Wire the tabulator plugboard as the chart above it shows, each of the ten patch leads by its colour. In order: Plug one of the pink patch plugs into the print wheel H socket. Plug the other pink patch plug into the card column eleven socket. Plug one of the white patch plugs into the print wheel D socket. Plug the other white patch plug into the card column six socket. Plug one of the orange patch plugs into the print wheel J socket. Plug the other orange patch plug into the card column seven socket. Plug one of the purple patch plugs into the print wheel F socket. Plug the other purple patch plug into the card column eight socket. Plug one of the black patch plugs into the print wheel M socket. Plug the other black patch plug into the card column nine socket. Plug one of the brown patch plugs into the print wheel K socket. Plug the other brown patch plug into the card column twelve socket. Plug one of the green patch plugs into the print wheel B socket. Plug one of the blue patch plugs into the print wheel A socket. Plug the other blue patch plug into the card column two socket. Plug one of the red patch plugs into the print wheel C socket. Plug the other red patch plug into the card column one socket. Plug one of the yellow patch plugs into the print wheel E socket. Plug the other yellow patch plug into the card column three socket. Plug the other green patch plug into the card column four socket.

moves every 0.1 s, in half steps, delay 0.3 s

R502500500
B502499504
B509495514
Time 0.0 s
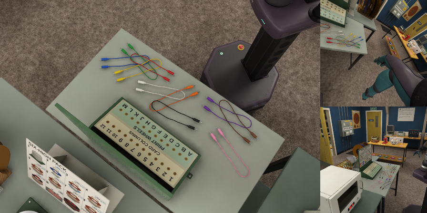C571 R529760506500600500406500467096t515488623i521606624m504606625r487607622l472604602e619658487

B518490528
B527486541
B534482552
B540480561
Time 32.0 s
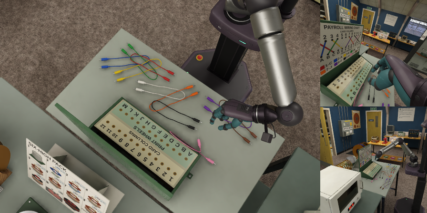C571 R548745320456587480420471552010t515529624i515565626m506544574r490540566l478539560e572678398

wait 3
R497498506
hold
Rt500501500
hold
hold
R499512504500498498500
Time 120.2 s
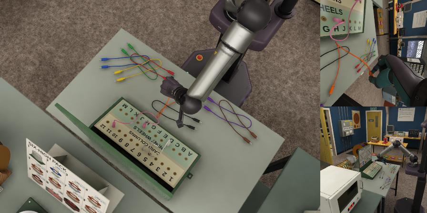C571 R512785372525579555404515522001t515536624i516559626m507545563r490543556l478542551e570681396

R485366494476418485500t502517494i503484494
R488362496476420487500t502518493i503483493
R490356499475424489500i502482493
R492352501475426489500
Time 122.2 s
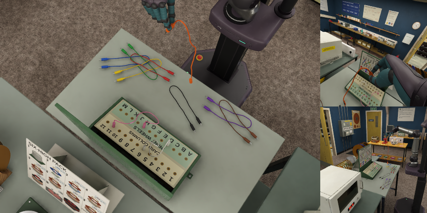C571 R508680379532581452455468416000t515537624i516558625m507545562r490543556l478542551e586657455

R510666528493504491500t501507498i501492497
R503670510t502509498i502490497
R491670495500500498500t502509497i502491497
R479670479t501508498i501492498
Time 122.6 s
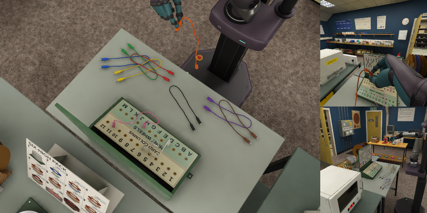C571 R513701389541567438444465425000t515536624i516558625m507545562r490543556l478542551e588657457

R464664465t501509497i501491497
R452656451t501511496i501489496
R442648440t502513495i502487495
R434642433t502515495i502486495
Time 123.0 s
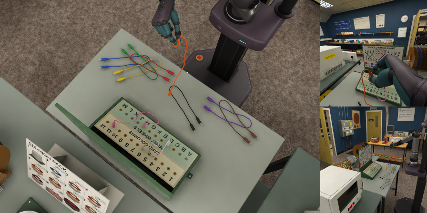C571 R512729387542566438443466425001t515536624i516559626m507545562r490543556l478542551e572658448

R431640428t503516494i503484494
R429638426t502518494i503483493
R430636424
R430636424
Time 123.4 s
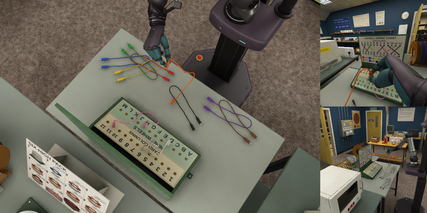C571 R502754377542566438443466425000t515536624i516558625m507545562r490543556l478542551e548667434

R430636424
R432638424
R435638429e418632447
R444636436e430634452
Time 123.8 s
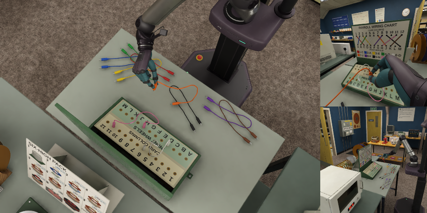C571 R490776365542567438443466425000t515537624i516558625m507545562r490543556l478542551e529684424

R455626447e445624460
R465608457e458610470
R476584469
R485558480
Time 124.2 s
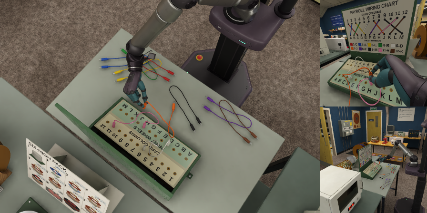C571 R479800354542567438443466425000t515537624i516558625m507545562r490543556l478542551e516706416

R491534489
R497516496t502512496i502488496
Rt501507498i501493498
hold
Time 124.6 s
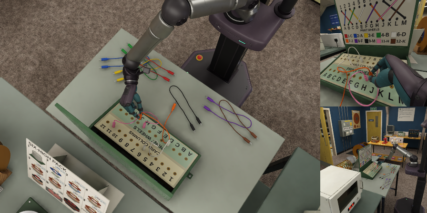C571 R475814348542567438443466425000t515537624i516558625m507545562r490543556l478542551e512717413

hold
hold
hold
hold
